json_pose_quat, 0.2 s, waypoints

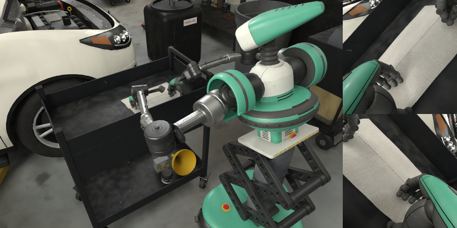R 499 185 788, 1 0 -100, 97 25 1, 50, tips 15 14 124, 21 79 125, 4 80 125, -12 80 122, -28 82 109. L 494 387 785, 1 -1 -100, -96 26 -2, 50, tips 15 -14 124, 21 -79 126, 4 -79 125, -13 -80 122, -28 -82 109. Camera -521 812 1630, 67 -39 -63, -53 -85 -3
{"right": {"position": [0.499, 0.185, 0.788], "rotation": [0.002, 0.610, 0.792, 0.005], "gripper": 0.050, "thumb": [0.015, 0.014, 0.124], "index": [0.021, 0.079, 0.125], "middle": [0.004, 0.080, 0.125], "ring": [-0.012, 0.080, 0.122], "little": [-0.028, 0.082, 0.109]}, "left": {"position": [0.494, 0.387, 0.785], "rotation": [0.004, -0.607, 0.795, -0.007], "gripper": 0.050, "thumb": [0.015, -0.014, 0.124], "index": [0.021, -0.079, 0.126], "middle": [0.004, -0.079, 0.125], "ring": [-0.013, -0.080, 0.122], "little": [-0.028, -0.082, 0.109]}}

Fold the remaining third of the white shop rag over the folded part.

{"right": {"position": [0.499, 0.185, 0.782], "index": [0.021, 0.080, 0.125], "little": [-0.028, 0.081, 0.110]}, "left": {"position": [0.493, 0.388, 0.778], "thumb": [0.015, -0.015, 0.124], "middle": [0.004, -0.079, 0.126]}}
